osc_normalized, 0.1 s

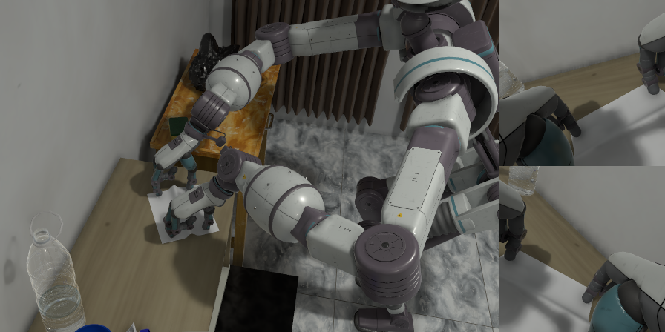R 750 261 706, -5 9 -100, 88 48 0, 44, tips 21 14 153, 21 102 155, 9 54 93. L 673 401 706, 5 -8 -100, -87 -49 0, 47, tips 21 -12 153, 21 -103 154, 9 -55 93. Camera 421 1362 1804, 8 -75 -66, -98 -16 6

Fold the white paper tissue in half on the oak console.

[0.000, 0.000, 0.000, 0.000, 0.000, 0.000, 0.38, 0.000, 0.006, 0.000, 0.000, -0.006, 0.000, 0.000, 0.000, 0.000, 0.000, 0.000, 0.000, 0.000, 0.000, 0.000, 0.52, 0.000, 0.000, 0.000, 0.000, 0.008, 0.000, 0.000, 0.000, 0.000]
